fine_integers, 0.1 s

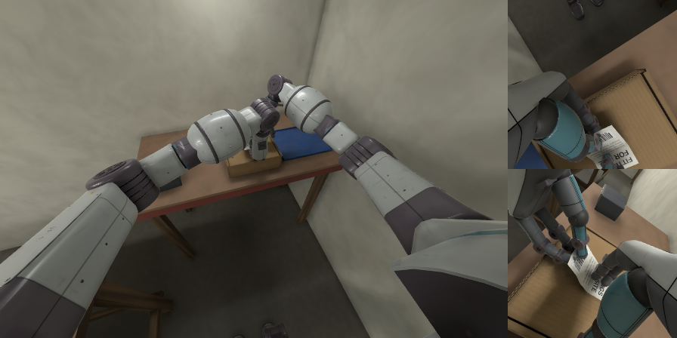R 799 -255 118, -1 -14 -99, 1 99 -14, 101, tips 22 -3 153, 30 118 155, 6 118 154. L 728 -189 124, 77 0 -64, 63 7 77, 0, tips 22 -47 153, 30 -63 155, 6 -64 154. Base. Camera 143 -22 663, 64 -19 -75, -28 -96 0
79891,-25490,11845,-119,-31227,2231,10062,2159,-275,15350,2991,11837,15483,605,11818,15429,72764,-18899,12388,16328,17393,7661,0,2169,-4686,15310,2968,-6253,15471,627,-6425,15354,0,0,0

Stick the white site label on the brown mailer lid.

79903,-25507,10861,-114,-31246,2158,10065,2082,-291,15359,2989,11853,15481,603,11821,15424,72775,-18930,12393,16337,17364,7654,0,2274,-5663,14943,2932,-5637,15247,647,-6043,15165,2,-1,-1
